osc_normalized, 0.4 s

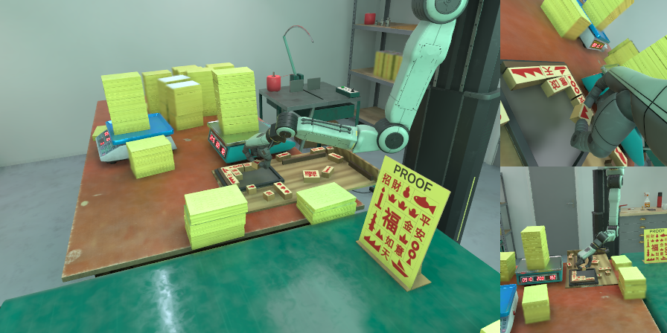R 428 -415 841, -16 -22 -96, 25 -95 17, 13, tips 23 34 129, 24 77 131, 8 54 75, -13 52 68. Base. Camera 1111 614 1439, -48 -76 -44, -83 55 -4

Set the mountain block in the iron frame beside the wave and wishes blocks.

[0.375, 0.059, -0.007, -0.061, -0.002, -0.576, 1.00, 0.000, 0.000, 0.000, 0.000, 0.000, 0.000, 0.000, 0.000, 0.000, 0.000, 0.000, 0.000, 0.000, 0.000, 0.000]
